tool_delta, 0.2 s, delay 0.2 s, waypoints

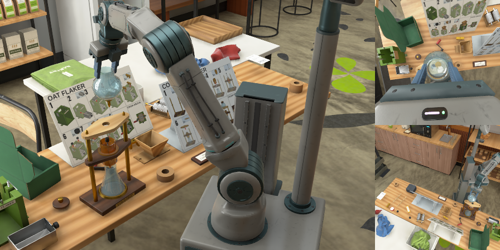R -263 641 1378, -23 94 25, 76 1 65, 52. Base. Camera 1119, 0 52 85, 100 0 0

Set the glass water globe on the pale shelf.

R474472507503501494490 B500500500
